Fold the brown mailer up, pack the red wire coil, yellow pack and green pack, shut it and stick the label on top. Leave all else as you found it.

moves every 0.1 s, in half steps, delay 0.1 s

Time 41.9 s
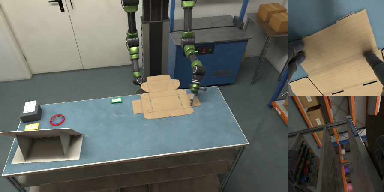C544 R536835623598501482498401486126t500425646i512574646m488574646e473748680 L589807561500600501462501408101t500559645i512441646m488441646e586743662

R507422502516502499500
R507406502523508500500
R510394496530512502500 Lt500500501i500504501m500504501
R522386485537514501500
R533380477542516501500 Li500505501m500505501
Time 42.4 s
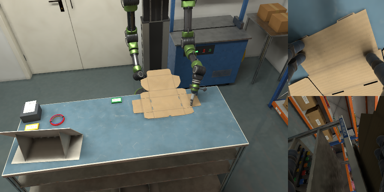C544 R537818622598504479498404473126t500425646i512573647m488573647e470746694 L589807561500600501462501408101t500560645i512441646m488441646e586743662

R545378466552520500500
R550380457559524501500 L500512503
R555386445568526501500m500503499
R558394433569526503500m500504499
R564406422571526502500m500505498 Lt500499500
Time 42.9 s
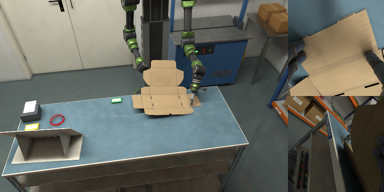C544 R546795614593516468492421439126t500425646i512574647m488571647e465744699 L589807561500600500462500407101t500560645i512442647m488442646e586743662

R564418414571526502500
R557434404571526502500m500504498 Lt500498500
R547446399569526503500
R539462393569526503500m500504499
R533474393569526503500m500503499
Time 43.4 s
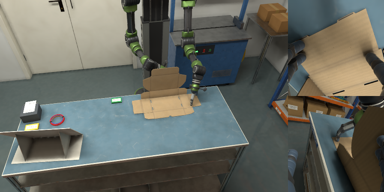C544 R557780596586534463479458412126t500425646i512574647m488574646e470747682 L589807561500600501462501407100t500559645i512442646m488442646e586743662

R525488396568526504500
R513500401564524503500 Lt500499501
R506510411559522504500m500501500
R500516419555522503500
R499518435547518502500
